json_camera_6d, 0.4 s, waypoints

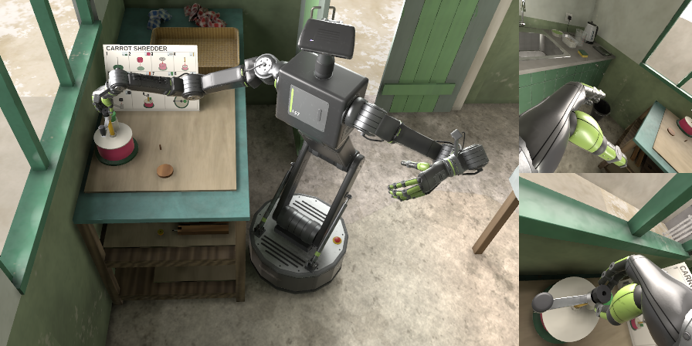R -615 -249 1922, -4 65 76, -84 -44 33, 28, tips 13 25 124, 24 68 125, 5 67 125, -10 41 57, -22 41 51. L 426 8 1472, -77 -2 64, 49 -67 57, 96, tips 15 12 123, 21 -106 124, 4 -106 125, -13 -107 122, -28 -104 102. Base. Camera 1575, 3 -64 -77
{"right": {"position": [-0.615, -0.249, 1.922], "rotation": [-0.545, 0.626, -0.558, -0.838, -0.437, 0.328], "gripper": 0.028, "thumb": [0.013, 0.025, 0.124], "index": [0.024, 0.068, 0.125], "middle": [0.005, 0.067, 0.125], "ring": [-0.010, 0.041, 0.057], "little": [-0.022, 0.041, 0.051]}, "left": {"position": [0.426, 0.008, 1.472], "rotation": [-0.414, -0.746, -0.521, 0.487, -0.666, 0.566], "gripper": 0.096, "thumb": [0.015, 0.012, 0.123], "index": [0.021, -0.106, 0.124], "middle": [0.004, -0.106, 0.125], "ring": [-0.013, -0.107, 0.122], "little": [-0.028, -0.104, 0.102]}, "base": [0.000, 0.000, 0.000]}

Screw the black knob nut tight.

{"right": {"position": [-0.616, -0.248, 1.922], "rotation": [0.106, 0.760, -0.641, -0.994, 0.064, -0.089], "gripper": 0.040, "thumb": [0.015, 0.019, 0.124], "index": [0.024, 0.074, 0.125], "middle": [0.006, 0.075, 0.125], "ring": [-0.010, 0.041, 0.062], "little": [-0.021, 0.039, 0.058]}, "left": {"position": [0.426, 0.008, 1.472], "rotation": [-0.415, -0.747, -0.520, 0.487, -0.665, 0.566], "gripper": 0.096, "thumb": [0.015, 0.012, 0.123], "index": [0.021, -0.106, 0.124], "middle": [0.004, -0.106, 0.125], "ring": [-0.013, -0.107, 0.122], "little": [-0.028, -0.104, 0.102]}, "base": [0.000, 0.000, 0.000]}
